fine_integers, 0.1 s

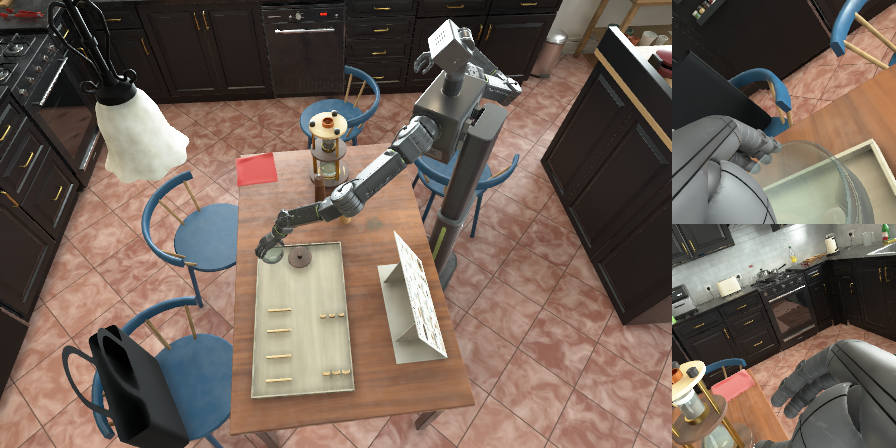R 301 -341 448, 8 86 -50, 100 -9 0, 27, tips 13 20 105, 18 59 106, 3 59 106, -11 60 102, -23 61 92. L 455 628 91, 0 0 -100, -57 -82 0, 81, tips 13 18 99, 18 -93 103, 3 -92 104, -10 -90 102, -23 -83 89. Base. Camera -268 1220 1516, 32 -49 -81, -84 -55 0
30089,-34146,44814,-16665,-15270,-9583,2712,1265,1952,10458,1771,5914,10567,300,5934,10578,-1061,5976,10247,-2315,6086,9222,45459,62794,9123,-29921,9449,-23,8060,1308,1811,9942,1756,-9285,10262,329,-9177,10411,-1031,-8980,10188,-2336,-8281,8852,0,0,0

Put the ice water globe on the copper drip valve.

30088,-34145,44817,-16662,-15263,-9585,2710,1252,1953,10458,1769,5912,10565,303,5932,10575,-1057,5904,10236,-2310,6095,9222,45385,62706,8972,-29968,9468,18,8060,1300,-806,10487,1745,-7630,10643,328,-8586,10417,-1035,-8701,10257,-2351,-8617,8720,-14,9,1
